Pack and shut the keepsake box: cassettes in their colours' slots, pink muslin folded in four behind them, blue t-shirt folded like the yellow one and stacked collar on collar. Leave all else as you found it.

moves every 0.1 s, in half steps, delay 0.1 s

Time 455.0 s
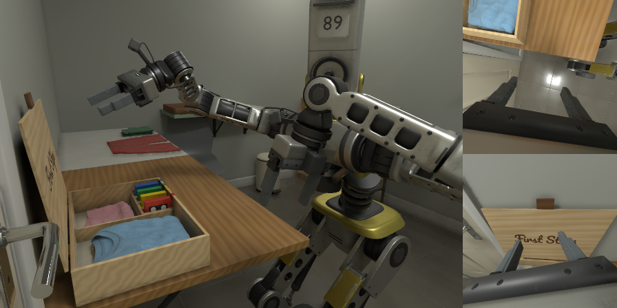C516 R421518417422537450442486580071e472527509 L526563385474596510588519543087e595539341

R470474488484510499503 L526502498500498494500
R474478489487508500500 L521502499500500494500
R480482491490506499500 L520500498501500496503
R485486493492506499500 L515500499501500498500
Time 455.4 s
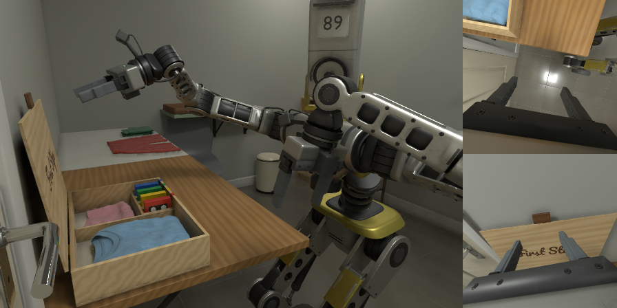C516 R415512414419532452448497585074e473526504 L532563384479597510588515544087e598540341

R489490496494504500500 L511500499499500497500
R492494498
hold
hold
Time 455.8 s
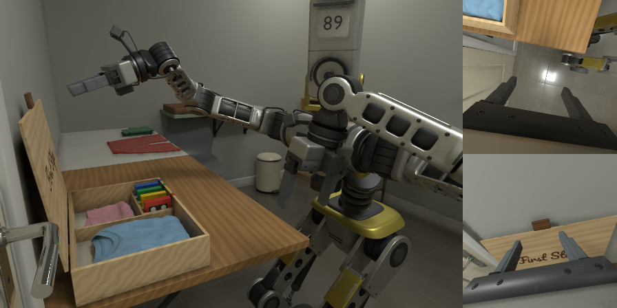C516 R413511413418531452450500586074e473525503 L533563384480597509589514544090e598540341

hold
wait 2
R492502498
R484504492500502500497
R475506487
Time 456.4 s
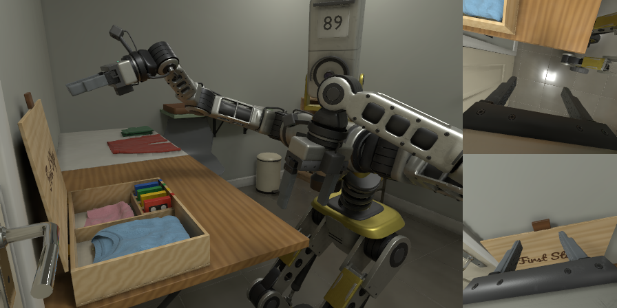C516 R411511413417531453450500587072e473526501 L533563384480597509589514544090e598540341

R471506484500502500500
R469508486
R469508486
R469506486500502500500
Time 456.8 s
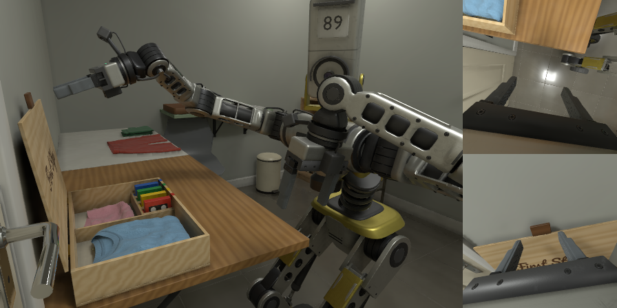C516 R404513409417531454451500587071e474526496 L533563384480597509589514544090e598540341

R469506486498502499497
R475504487
R482504492499502502500
R491502495
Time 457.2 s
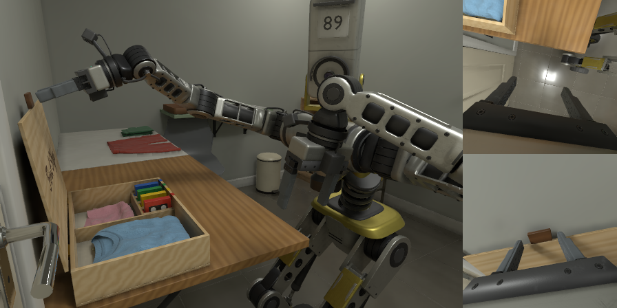C516 R399514407416531455452500588068e476526490 L533563384480597509589514544090e598540341

R499502497500500500500
R499500502
hold
hold
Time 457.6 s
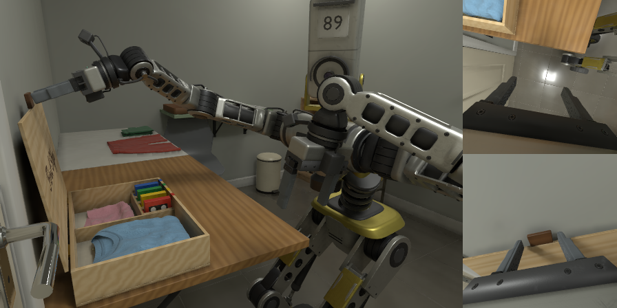C516 R399514406416531455452500588068e476526489 L533563384480597509589514544090e598540341

hold
R498500499
R495502496
R494502494
R492502493
